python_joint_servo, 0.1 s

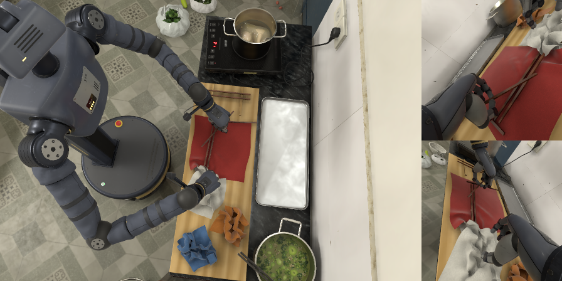R joints 35 43 -39 97 69 -65 -24, 540 -190 830, 0 1 -100, 57 82 0, 31, tips 15 15 125, 15 79 125, 6 44 74, -10 40 66, -22 39 60. L joints 31 23 -46 98 24 -63 21, 562 60 790, 8 -4 -100, -88 46 -9, 0, tips 18 -37 107, 19 -53 108, 7 -44 64, -10 -42 57, -22 -41 52. Torso joints 680. Base. Camera 577 -389 2007, -4 30 -95, 99 14 1
right.servo_j([0.617, 0.752, -0.687, 1.690, 1.199, -1.137, -0.421])
right.gripper.move(0.031)
right.move_thumb(0.015, 0.015, 0.125)
right.move_index(0.015, 0.079, 0.125)
right.move_middle(0.006, 0.044, 0.074)
right.move_ring(-0.010, 0.040, 0.066)
right.move_little(-0.022, 0.039, 0.060)
left.servo_j([0.538, 0.407, -0.800, 1.707, 0.419, -1.097, 0.365])
left.gripper.move(0.000)
left.move_thumb(0.018, -0.037, 0.107)
left.move_index(0.019, -0.053, 0.108)
left.move_middle(0.007, -0.044, 0.064)
left.move_ring(-0.010, -0.042, 0.057)
left.move_little(-0.022, -0.041, 0.052)
torso.move(0.680)
base.move(0.000, 0.000, 0.000)

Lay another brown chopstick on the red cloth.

right.servo_j([0.599, 0.752, -0.684, 1.709, 1.148, -1.119, -0.344])
right.move_index(0.015, 0.079, 0.126)
right.move_ring(-0.010, 0.040, 0.067)
right.move_little(-0.021, 0.039, 0.060)
left.servo_j([0.505, 0.349, -0.794, 1.731, 0.269, -1.174, 0.504])
left.move_thumb(0.018, -0.040, 0.105)
left.move_index(0.020, -0.050, 0.106)
left.move_ring(-0.011, -0.042, 0.057)
left.move_little(-0.021, -0.040, 0.053)
